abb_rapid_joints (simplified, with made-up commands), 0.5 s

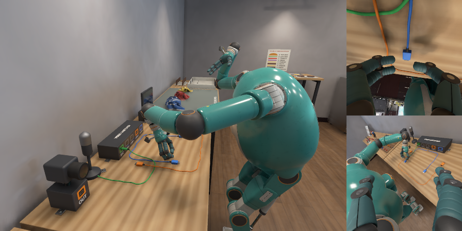R joints 52 68 57 143 -45 96 -38, 231 -211 399, 40 77 -49, 71 -60 -37, 126, tips 0 -75 146, 12 74 147, -12 74 147. L joints 84 58 -67 91 -79 105 -36, 427 234 40, -46 8 -88, 1 -100 -10, 34, tips 0 26 130, 12 -25 131, -12 -25 131. Torso joints 431. Base. Camera 269 982 518, 19 -92 -34, -98 -20 0
T_ROB_R: MoveAbsJ [52.3,68.1,57.5,142.6,-45.4,95.9,-37.7], v10, fine, tool0;
T_ROB_R: g_MoveTo 126.1;
T_ROB_R: Set_thumb [0.0,-74.9,145.6];
T_ROB_R: Set_index [11.5,73.6,146.7];
T_ROB_R: Set_middle [-11.5,73.6,146.7];
T_ROB_L: MoveAbsJ [84.5,58.4,-67.0,91.1,-79.4,104.8,-35.7], v10, fine, tool0;
T_ROB_L: g_MoveTo 33.9;
T_ROB_L: Set_thumb [0.0,26.0,129.7];
T_ROB_L: Set_index [11.5,-25.0,130.7];
T_ROB_L: Set_middle [-11.5,-25.0,130.7];
Set_torso [430.5];
Set_base [0.0,0.0,0.0];

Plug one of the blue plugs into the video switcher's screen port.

T_ROB_L: MoveAbsJ [83.8,57.6,-70.7,90.2,-80.8,100.5,-36.8], v80, fine, tool0;
T_ROB_L: Set_thumb [0.0,25.8,129.6];
T_ROB_L: Set_index [11.5,-25.3,130.8];
T_ROB_L: Set_middle [-11.5,-25.3,130.8];
Set_base [-0.2,0.1,0.0];
